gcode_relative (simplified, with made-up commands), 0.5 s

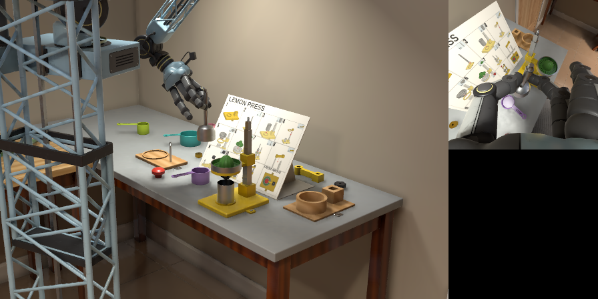R 436 -189 308, 6 -76 -65, -99 -13 6, 6, tips 0 -12 174, 30 99 175, 0 18 177, -30 95 176. Base. Camera -1373 -1223 851, 84 44 -32, 47 -88 1

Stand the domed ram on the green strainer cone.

G91 G1 X-63.2 Y-85.8 Z17.3 A0.2 B0.1 C-20.6 S0.0
